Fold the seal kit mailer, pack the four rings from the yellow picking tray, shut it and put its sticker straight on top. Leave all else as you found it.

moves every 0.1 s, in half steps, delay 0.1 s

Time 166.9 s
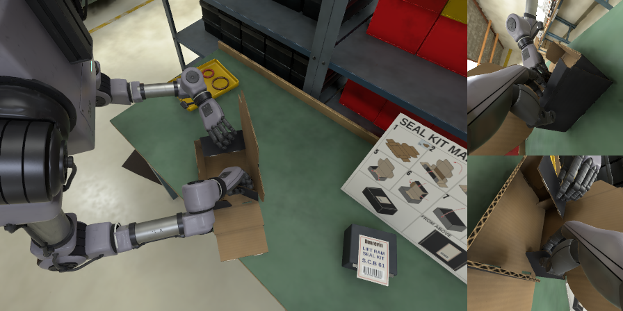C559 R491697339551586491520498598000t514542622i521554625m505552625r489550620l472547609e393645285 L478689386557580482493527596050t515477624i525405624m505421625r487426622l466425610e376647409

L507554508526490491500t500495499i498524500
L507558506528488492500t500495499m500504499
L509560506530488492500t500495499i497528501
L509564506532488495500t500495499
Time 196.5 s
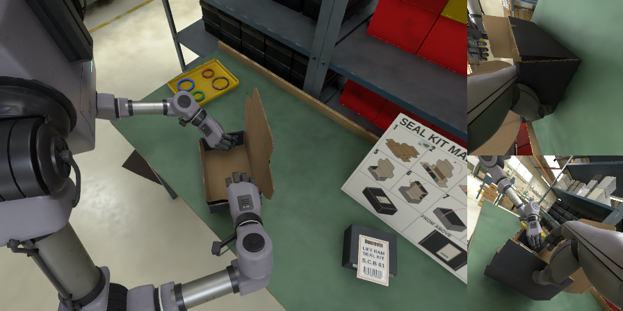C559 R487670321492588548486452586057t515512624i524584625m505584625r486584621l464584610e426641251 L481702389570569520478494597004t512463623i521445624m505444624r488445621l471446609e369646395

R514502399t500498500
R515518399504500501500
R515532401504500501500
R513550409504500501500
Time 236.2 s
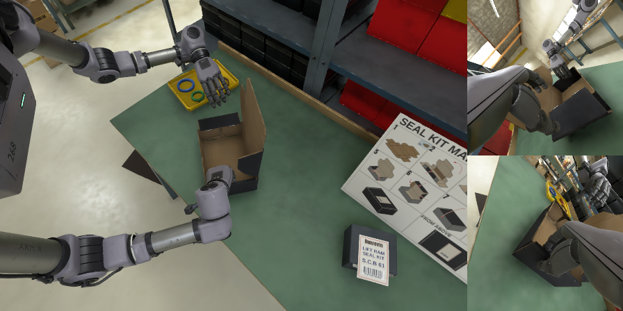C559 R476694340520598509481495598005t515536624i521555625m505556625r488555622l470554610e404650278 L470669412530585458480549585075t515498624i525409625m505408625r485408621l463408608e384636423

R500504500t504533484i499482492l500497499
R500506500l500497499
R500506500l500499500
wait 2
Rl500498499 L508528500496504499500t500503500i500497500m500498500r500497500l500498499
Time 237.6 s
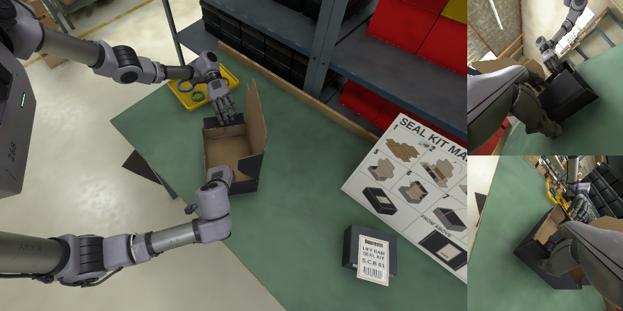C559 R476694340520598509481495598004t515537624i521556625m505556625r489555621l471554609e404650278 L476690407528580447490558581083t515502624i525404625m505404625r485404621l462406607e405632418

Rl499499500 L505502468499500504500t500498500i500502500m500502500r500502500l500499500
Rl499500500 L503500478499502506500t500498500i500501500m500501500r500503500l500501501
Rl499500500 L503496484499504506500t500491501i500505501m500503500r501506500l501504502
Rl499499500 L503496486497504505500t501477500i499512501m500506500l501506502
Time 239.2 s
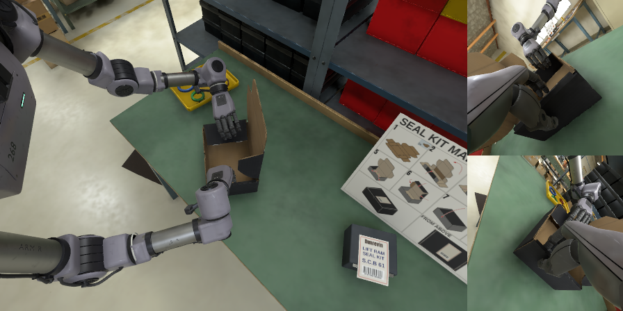C559 R476694340520598509481495598004t515537624i521555625m505555624r489554621l470554609e404650278 L479695396527592471497531595050t515487624i523422625m505421625r487424622l466424609e398639409

L504512501522492474500t500491499i499507499m500504499r500504500l501504500
L506512501520492474500t500491499i499508499m500505499r500504500l501504500
L506512501520492474500t500490499i499508499m500505500r500505500l501504500
L506510501520492474500t500491499i499508499m500505500r500504500l501504500
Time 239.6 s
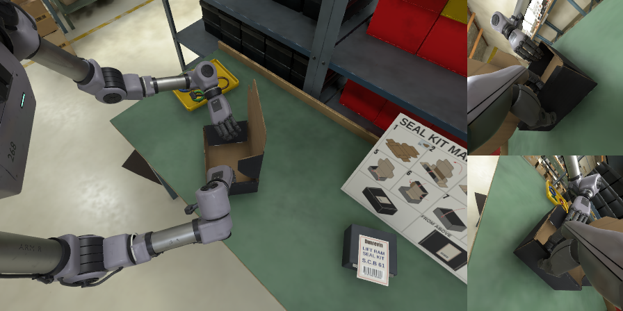C559 R476694340520598509481495598004t515537624i521556625m505555624r489554621l470554609e404650278 L481697397544589486496517598038t516479624i523428625m505426624r487428622l467428609e390643407

L503508503518492473500t500490499i499508499m500505500r500504500l501504500
L503508505516492471500t500489498i499508499m500506499r500504500l501504500
L503508505515492470500t500489497i500508498m500506499r500505500l501504500
Ri498480491m500494498l500499500 L505508503513492470500t500489497i499508498m500506499r500505500l501505500
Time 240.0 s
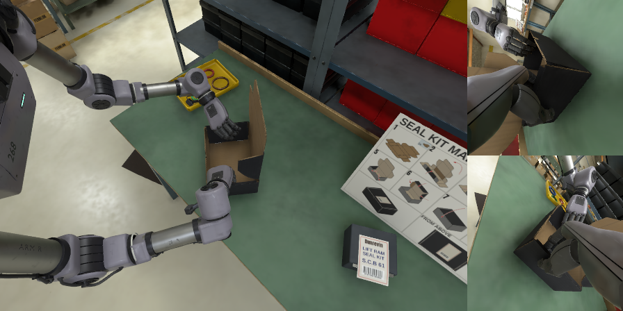C559 R476694340520598509481495598004t516537624i521556625m505555624r489554621l471554609e404650278 L483699399564577502492504600020t515470623i522437624m505433624r488434622l468433609e379646404

L505506503510492473500t500490497i500507498m500505499r500504500
R498506500500498500500 L501506506496496483500t501490498i500506499m500504500r500503500l501503500
L498506508481498492500t501490498i500506499m500504500r500503500l501503500
L498504508t502490498i500506499r500503500
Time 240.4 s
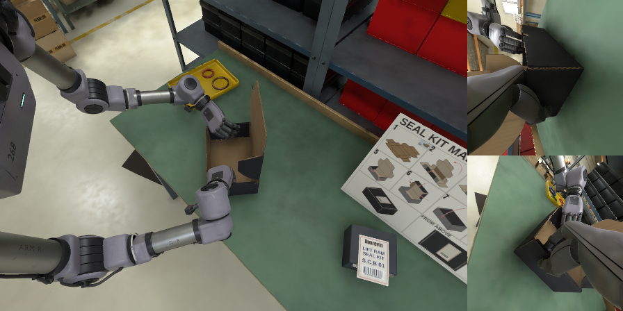C559 R476694340520598509481495598004t516537624i521556625m505555625r489554621l471553609e404650278 L484699400573568504489506599009t515464621i522442623m505438623r488438622l469437609e375647402

L498504502496500499500t501489497i499509498m500504500r500505499
Lt502488496i499510497m500505499l500503499
L500504500502500502500t502486495i499510496m500506498l500504499
L500504500514500503500t503484494i499511496m500506498r500505498l500504499
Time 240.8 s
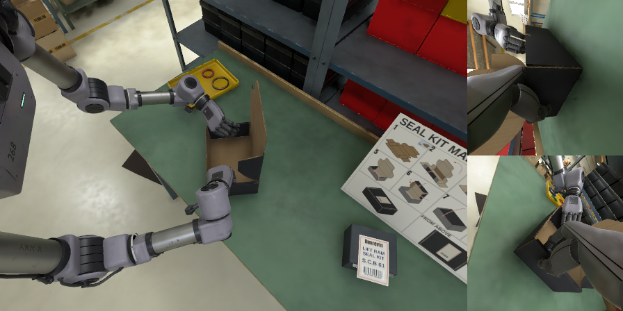C559 R476694340520598509481495598004t516537624i521556625m505555625r489554621l471553609e404650278 L484700400574568501489510599005t514462622i521444623m505441624r488440622l469438609e376647402

L500506498528500504500t503482493i499511496l499502500
L501508496532500505500t504481493i499512496m500506498l499501500
L499508496532500505500t504480492i499514495m500506498
L500508500520500502500t504478491i499515494m500506498r500501500
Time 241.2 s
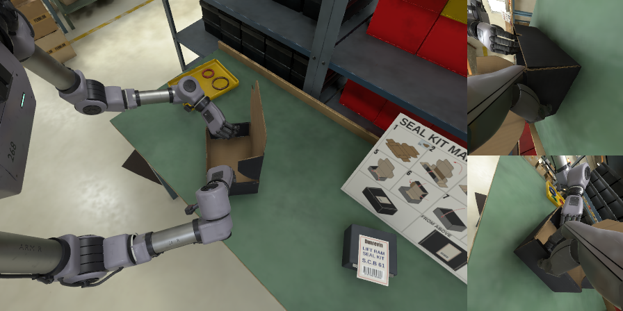C559 R476694340520598509480495598004t516537624i521556625m505555625r489554621l471553609e404650278 L484700400572568514489491599004t515463622i521444624m505443623r488443620l469440609e374647401

L500508502508500502500t503476490i499516494m500506498r500501500
L500508502t503474489
Lt504474488i499517493m500506498r500502500
Lt504473487m500507497
Lt504472487i499518492l500501500
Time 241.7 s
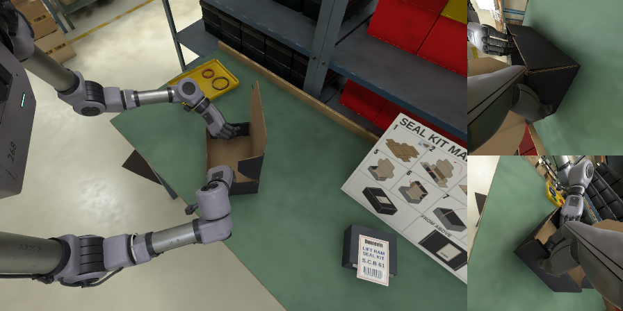C559 R476694340520598509481495598004t516537624i521556625m505555625r489554621l471553609e404650278 L484700400572567518489485598004t515463623i521444624m505444624r488445621l469440609e373648400

Rt503534483i498477489m500493496l500499500 L500508502500500502500t503478490i499514494m500505497
R496510499t504536480i498475487m500492495 L499506504492502500500t501492497i500505498m500502499l499500500
R496512499t504537479l500498500 L497504503486506499500t500501500i500499500m500499500r500499500
R496514501t504537480 L497502503482508500500l500498500
R494516501l500498499 L498500502482506500500i500499500m500499500r500499500
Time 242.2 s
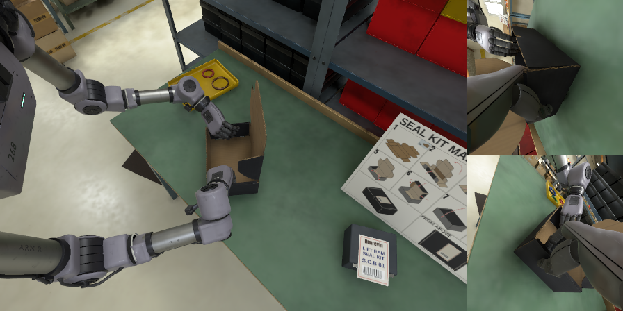C559 R476694340520597509481494598003t515538623i521556625m505555624r489554621l471553609e404650278 L483700400573568511492493599007t515464623i521443624m505443624r488444621l469440609e374647401

R494518499m500492496l500498499 L498498502488504499500t501500500i500499500m500499500r500498500l500498500
Lt500501500i500497500m500497500r500497500l499497500
Rt506538478i498478489m500491495r500496498 L506500501498500500500l500498500
L516502501496500499500t500501499m500498499
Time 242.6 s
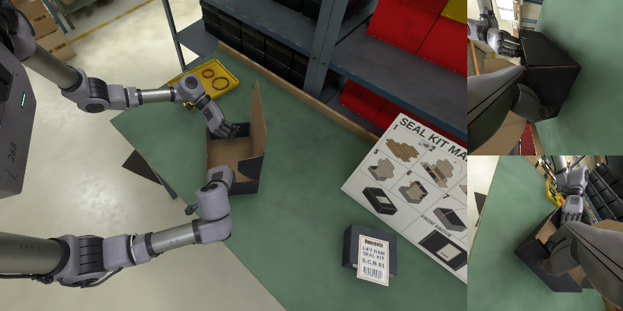C559 R476695340521597510481494598003t515537624i521556625m505555624r489554621l471552609e403650278 L484699400573568504494501600012t515467623i522439625m505440624r488441621l469437609e377647402

L520502502496500501500m500499500
L520500502496500501500m500501500
L520500504496500499500m500501500
L518502504496500499500t501500501i500499500m500498501r500499501l500502500
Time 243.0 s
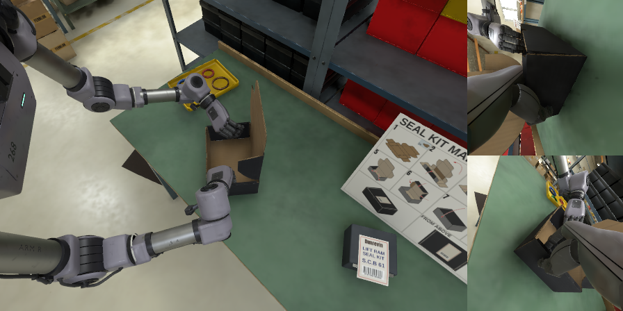C559 R476695340521597510480495598003t516538623i521556625m505555624r489554621l471552609e403650278 L489699400573568501494504600014t515467622i522438625m505439624r488440621l468437609e382646402

R494516501 L510502502t501495500i500503499m500499500r500502501l501504500
Lt501490498i500506499m500501500
Lt501490497
Lt501492498r500503499l500502500
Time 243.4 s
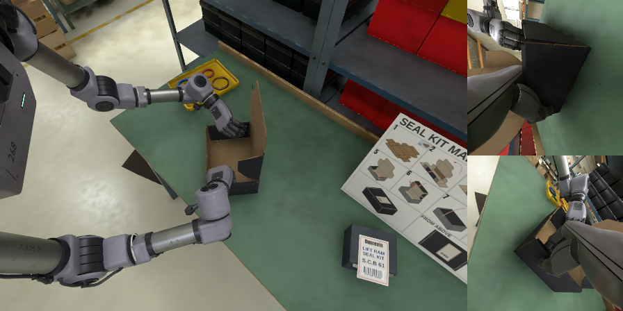C559 R476695340520597509480495598003t516538623i521556625m505555624r489554621l471552609e403650278 L490700400573568501494505600010t515465623i522441625m505439624r488441622l469440609e384646402

Lt500496499i500501500l500502500
Lt500498500i500499500
Lt500495499i500501500
L496502501494500501500t502482494i499508497m500504499r500504499
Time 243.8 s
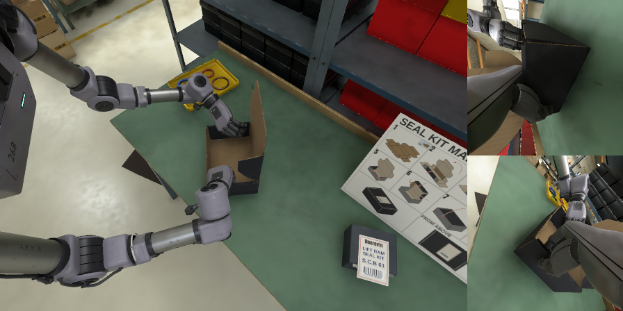C559 R476695340520597509480495598003t516538623i521556625m505555624r489554621l471552609e403650278 L490700400573568501494505600010t515465623i522441625m505440624r488442622l470442609e384646402

L495502503490500500500t504469485i499516494m500508497r500505498
L498502502492500500500t505464480i499517492m500509496r500506497l500502500
Lt506464480i499516493m500509496r501507497
Lm500508497l500504499
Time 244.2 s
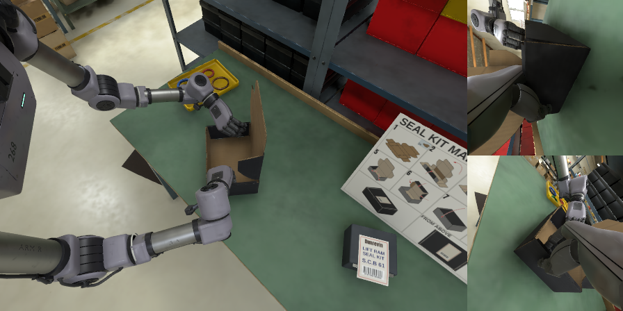C559 R476695340520597509480495598003t516538623i521556625m505555624r489554621l471552609e403650278 L490700400573568498494510599003t514462623i521445624m505443623r488442622l469440610e385646403

L496502499500500498500l500505499
L497502497512500501500
L497504495526500502500l500505499
L497506493533500501500l500504499
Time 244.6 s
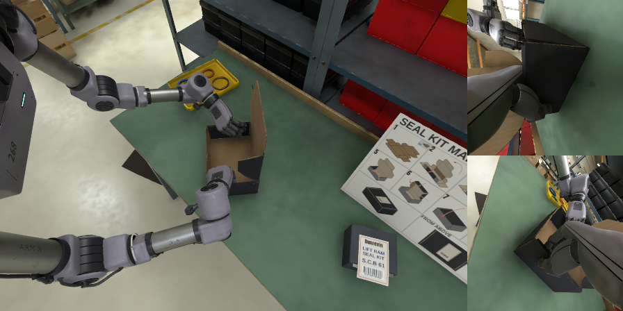C559 R476695340520597509480495598003t516538623i521556625m505555624r489554621l471552609e403650278 L490700400573568505494499600003t514462623i521444624m505444624r488444621l470443609e383646402

L497508493530500502500
L497506495520500502500
Lt506464479i499517492r500502499l499499500
hold
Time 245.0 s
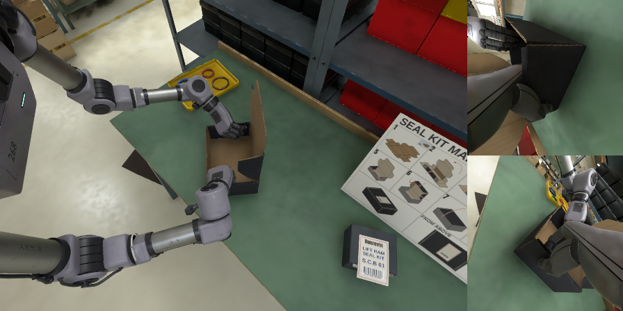C559 R476695340520597509480495598003t516538623i521556625m505555624r489554621l471552609e403650278 L490700400572567515494484599003t515463623i521444624m505445623r489447620l470445608e381647400

hold
L496510499498500500500t505469484i499514494m500504498r500500501
L496514499496500501500t504473488i499512496m500503499l499499501
L496518499494500501500t503476489i499510496m500502499
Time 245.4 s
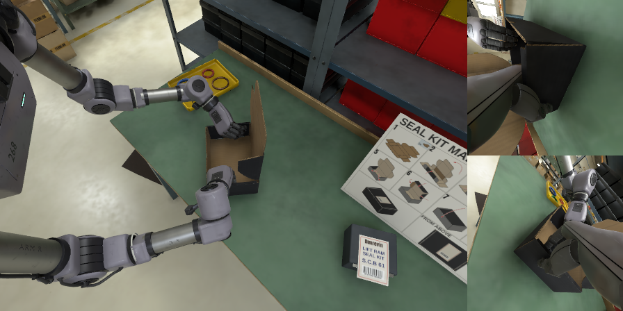C559 R476695340520597509480495598003t516538623i521556625m505555624r489554621l471552609e403650278 L490700400573567514494486599003t515463623i521444624m505445623r489446621l470444608e381647400

L496522499494500501500t503478491i499509497m500501500r500501500
L496524499494500501500t503480492m500502499r500503499l500501500
L496524499496500501500t504481493i499509497r500503499
L496526499494500501500t504482493m500502499
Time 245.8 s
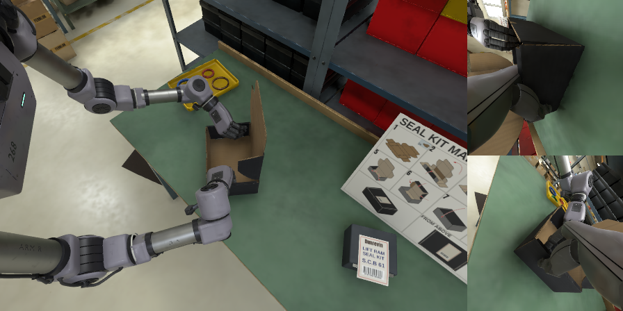C559 R476695340520597509480495598003t516538623i521556625m505555624r489554621l471552609e403650278 L490701400573567511494491599004t513463623i521444624m505444623r489446621l470444609e382647401

L496530501494502501500t504482494i499508497l500501500
L496532501494502501500t504482494r500502499
L496532501494502499500m500501500
L495530503
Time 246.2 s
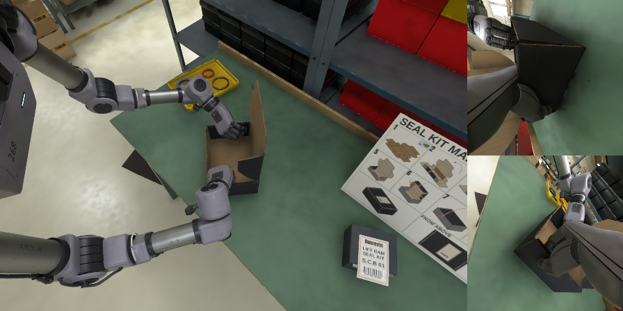C559 R476695340520597509480495598003t516538623i521556625m505555624r489554621l471552609e403650278 L490702400572569509493495600005t512465623i521445624m505445623r489446621l470444609e383646401

Lt505482494i500506498l500501500
hold
L495528503
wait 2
L495520503493506494500t507472488i499511495m500504498r500503499
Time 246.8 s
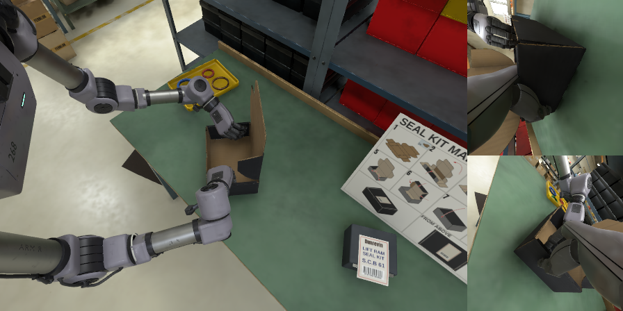C559 R476695340520597510480495598003t516538623i521556625m505555624r489554621l471552609e403650278 L490702400571570509492495600005t511465623i521445624m505444623r489445621l470445609e383646401

L495514503487506493500t508463480i499517492m500507497r500504498l500501500
L495508505485506493500t509462480
L495502505487506493500t509460479i499518492m500508497r500505498l500502499
L495502505489506494500l500503499
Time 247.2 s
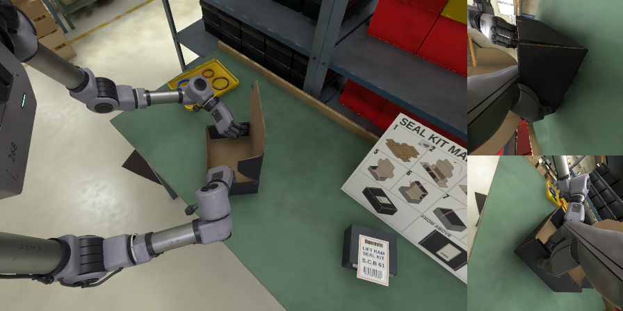C559 R476695340520597510480495598003t516538623i521556625m505555624r489554621l471552609e403650278 L490702400571570505491502600004t511465623i521447624m505445623r489445621l470445610e384646401

Lt509460478
L497502505l500503499
hold
L495506505499508494500
L495508505501508494500i499517491m500508496
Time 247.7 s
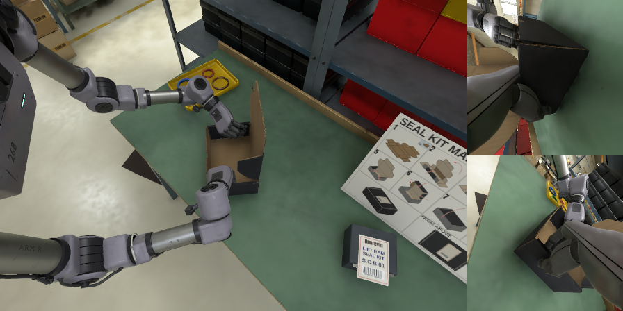C559 R476695340520597510480495598003t516538623i521556625m505555624r489554621l471552609e403650278 L490702400571570505491502600003t511465624i521447624m505446624r489445621l470445609e384646401

L495510503501508494500
L495514503501508494500
L495516503503506495500
L495518503503506495500
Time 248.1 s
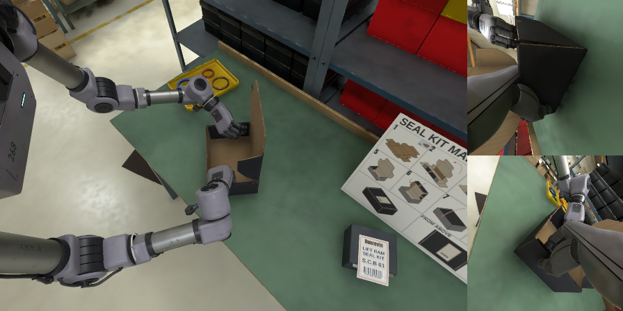C559 R476695340520597510480495598003t516538623i521556625m505555624r489554621l471552609e403650278 L490702400571570507492498600003t511464623i521446624m505446624r489445621l470445609e383646401

L496522501503506495500
L496524501505506495500
L496526501505506495500
L496528501505504495500
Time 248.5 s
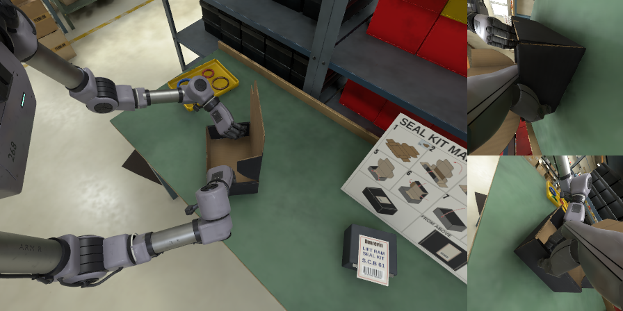C559 R476695340520597509480495598003t516538623i521556625m505555624r489554621l471552609e403650278 L490702400571570509493495600003t511464623i521446624m505446624r489446621l471446609e384646401

hold
L496528501
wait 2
L495522503497502493500
L494516507493504494500
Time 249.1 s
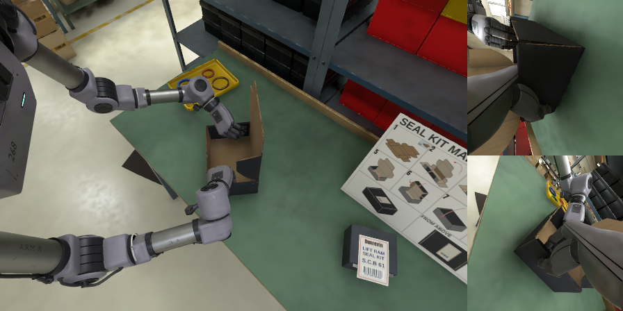C559 R476695340520597509480495598003t516538623i521556625m505555624r489554621l471552609e403650278 L490702400571570509493494600003t511464623i521446624m505446624r489446621l471447609e383646401

L496510509491504494500
L496504511491502492500
L496504511
hold
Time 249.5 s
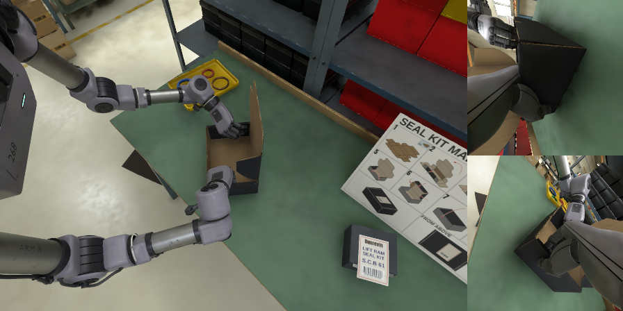C559 R476695340520597510480494598003t516538623i521557625m505555624r489554621l471552609e403650278 L490702400571570507492499600003t511464623i521446624m505445624r489445622l470445609e384646402

L496508509499506496500
L496512509
L496514509501506494500
L496518507
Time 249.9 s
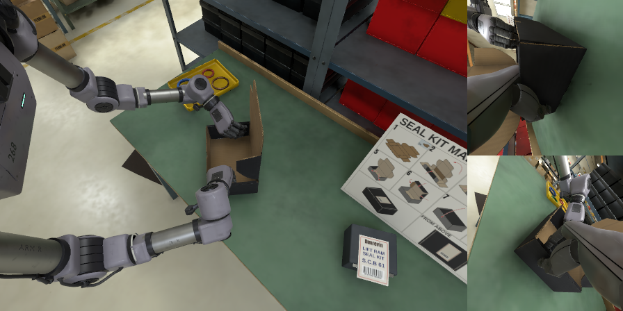C559 R476695340520597510480494598003t516538623i521557625m505556624r489554621l471552609e403650278 L490702400571570507492498600003t511464623i521446624m505445624r489445622l470445609e384646402

L496520507501504494500
L496524507503504495500
L496526507503506495500
L496530507503506495500
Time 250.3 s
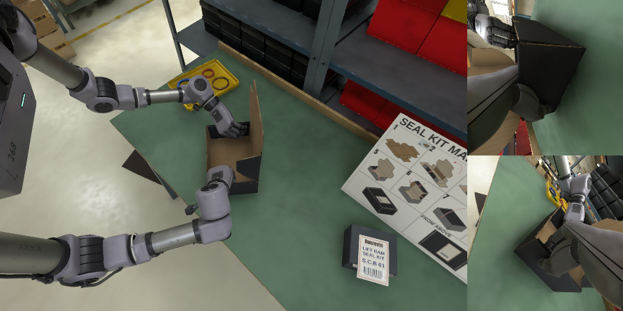C559 R476695340520597510480494598003t516538623i521557625m505555624r489554621l471552609e403650278 L490702400571570509493495600003t511463623i521445624m505445624r489445621l470446609e384646401

L496532507503504495500
L494534507503504495500
hold
L494534507
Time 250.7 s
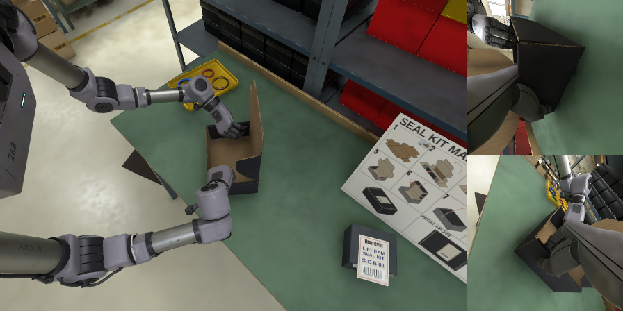C559 R476695340520597510480494598003t516538623i521556625m505555624r489554621l471552609e403650278 L490702400571570509493493600003t511463623i521445624m505445624r489445621l471446609e384646401

hold
hold
L495528505499504494500
L495522505495504493500
L495516503493502492500
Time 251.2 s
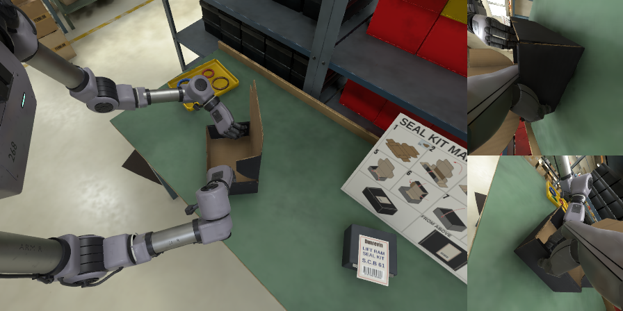C559 R476695340520597510480494598003t516538623i521557625m505555624r489554621l471552609e403650278 L490702400571570508493495600003t511463623i521445624m505445624r489445621l471446609e384646401

L497510503493502492500
L498502502493504492500
L498498502493504492500t506470487i499514494m500506497r500504499l500501500
L498498502t502489497i500505498m500502499r500501499
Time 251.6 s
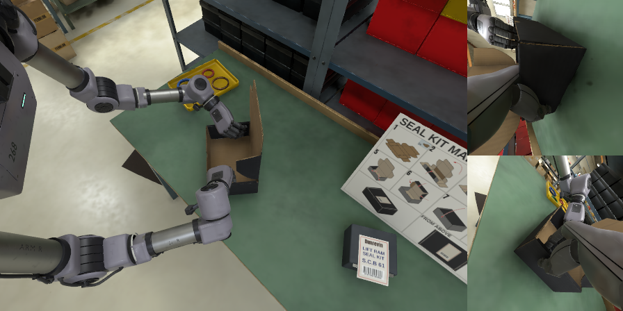C559 R476695340520597510480494598003t516538623i521556625m505555624r489554621l471552609e403650278 L490702400571570507493498600004t512464623i521446624m505445624r489445621l470446609e384646402

Lt499500500i500499500m500499500r500500499l500500499
Lt500500499r500499500l500499500
Lt499500499i500499500m500499500r500499500
Li500499500m500499500r500498500l500498500
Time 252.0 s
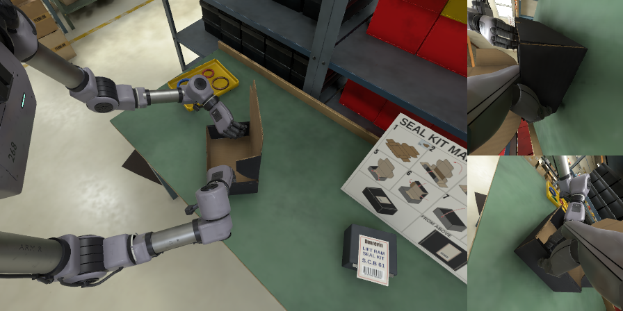C559 R476695340520597510480494598003t516538623i521557625m505555624r489554621l471552609e404650278 L490701400572569506493499600008t512467624i521444625m505444624r488444621l470444609e384646402

L495502503498504498500t500501499i500497500m500497500r500497500l499497500
Lt501505500i501492500m500493500r499491500l498491500
L497502503t503506501m500493501
Lt503504501i501494501m500494501l498493500
